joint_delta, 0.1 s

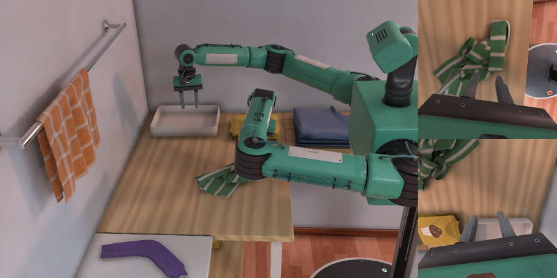R joints 99 40 -86 64 92 -101 -75, 729 -365 1003, 0 0 -100, 99 16 0, 43. L joints 95 -4 -90 94 87 -82 -5, 464 -197 916, 11 -14 -98, -96 22 -14, 35. Torso joints 532. Base. Camera 458 1233 1807, 11 -85 -51, -99 -9 -6

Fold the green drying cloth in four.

L496524504502508491569500
